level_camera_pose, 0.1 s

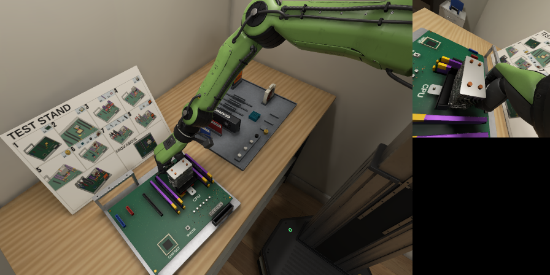R -119 673 409, -1 100 -1, -91 -2 -41, 12, tips 15 27 124, 15 64 125, 7 45 70, -10 42 62. Base. Camera 730, 0 78 63, 100 0 0
R470668352499600499409498459012t500500500i500500500m500500500r500500500 B500500500

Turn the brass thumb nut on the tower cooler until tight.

Rt500501500i500501500m500499504r500498504
